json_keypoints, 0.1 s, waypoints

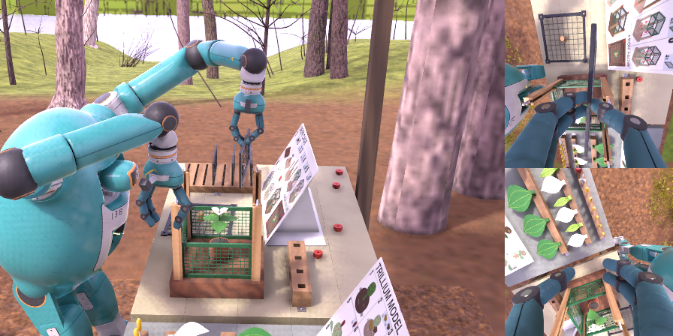R 376 -304 345, 0 0 -100, -99 17 0, 40, tips 0 -29 145, 12 28 146, -12 28 147. L 466 174 361, -9 -1 -100, 99 5 -9, 0, tips 0 9 145, 12 -7 146, -12 -8 146. Base. Camera 745 -1393 974, -15 90 -40, 99 17 2
{"right": {"points": [376.3, -303.9, 464.7, 405.3, -309.3, 344.6, 346.5, -299.1, 344.8], "thumb": [0.0, -28.7, 145.3], "index": [11.5, 28.0, 146.4], "middle": [-11.5, 28.0, 146.8]}, "left": {"points": [476.8, 174.7, 480.4, 476.0, 174.1, 359.9, 456.1, 173.1, 361.7], "thumb": [0.0, 9.2, 144.7], "index": [11.5, -7.5, 146.4], "middle": [-11.5, -7.6, 146.2]}, "base": [0.0, 0.0, 0.000]}

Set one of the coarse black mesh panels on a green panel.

{"right": {"points": [377.5, -304.0, 464.6, 405.7, -308.3, 344.3, 347.2, -298.2, 344.9], "thumb": [0.0, -29.1, 145.2], "index": [11.5, 27.3, 146.4], "middle": [-11.5, 28.1, 147.2]}, "left": {"points": [495.1, 127.6, 510.4, 494.3, 126.9, 389.9, 474.4, 125.0, 391.7], "thumb": [0.0, -15.9, 129.8], "index": [11.5, 13.2, 135.1], "middle": [-11.5, 13.1, 135.7]}, "base": [0.4, 0.1, 0.000]}
